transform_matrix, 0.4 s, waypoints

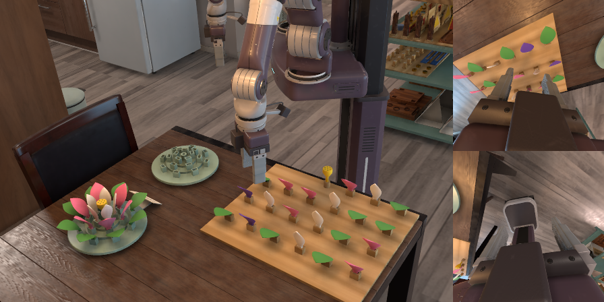R 322 -136 212, 0 0 -100, 0 -100 0, 94. L 231 531 192, 0 -1 -100, 33 -94 1, 62. Base. Camera 239 1498 872, 5 -84 -54, -100 -1 -7
right matrix: 1.000 0.000 -0.002 0.322 0.000 -1.000 -0.001 -0.136 -0.002 0.001 -1.000 0.212; gripper: 0.094
left matrix: 0.944 0.330 0.001 0.231 0.330 -0.944 -0.013 0.531 -0.004 0.012 -1.000 0.192; gripper: 0.062
base: 0.000 0.000 0.000

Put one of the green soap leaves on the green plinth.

right matrix: 1.000 0.000 -0.001 0.322 0.000 -1.000 -0.002 -0.136 -0.001 0.002 -1.000 0.212
left matrix: 0.722 0.692 -0.001 0.134 0.692 -0.721 -0.010 0.634 -0.008 0.006 -1.000 0.161
